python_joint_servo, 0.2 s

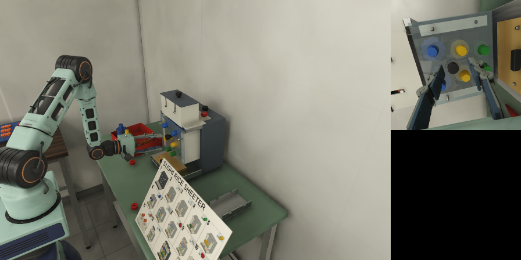R joints -42 51 2 130 -135 82 83, 545 219 210, 99 -4 -17, -17 -11 -98, 50. Torso joints 433. Base. Camera 137 -758 841, 47 74 -48, 84 -54 0
arm.servo_j([-0.727, 0.893, 0.037, 2.264, -2.353, 1.434, 1.447])
arm.gripper.move(0.050)
torso.move(0.433)
base.move(0.000, 0.000, 0.000)

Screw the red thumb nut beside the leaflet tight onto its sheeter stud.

arm.servo_j([-0.712, 0.767, 0.063, 2.322, -2.277, 1.248, 1.283])
